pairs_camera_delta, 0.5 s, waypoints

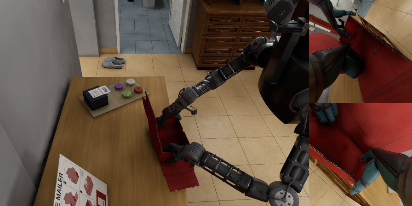R 87 104 1351, 5 52 85, -96 27 -11, 96, tips 15 -12 123, 23 104 125, 7 106 125, -9 39 64. L 70 284 1206, -46 71 53, 22 67 -71, 1, tips 13 -41 120, 20 -55 121, 4 -60 124, -13 -60 121. Base. Camera 1017, 5 -75 -66

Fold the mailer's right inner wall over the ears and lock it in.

R: position x=+13 y=+19 z=+18 rotation rx=+0.0 ry=+2.8 rz=-3.3 thumb thumb_x=+3 thumb_y=+5 thumb_z=+1 index index_x=+0 index_y=+2 index_z=-1 middle middle_x=-2 middle_y=+2 middle_z=+0 ring ring_x=-3 ring_y=+4 ring_z=+7 | L: position x=+4 y=+23 z=+12 rotation rx=-1.0 ry=+0.6 rz=-1.0 grip=+12 thumb thumb_x=+3 thumb_y=+7 thumb_z=+3 index index_x=+1 index_y=-8 index_z=+4 middle middle_x=+0 middle_y=-1 middle_z=+1 ring ring_x=+0 ring_y=+0 ring_z=+0
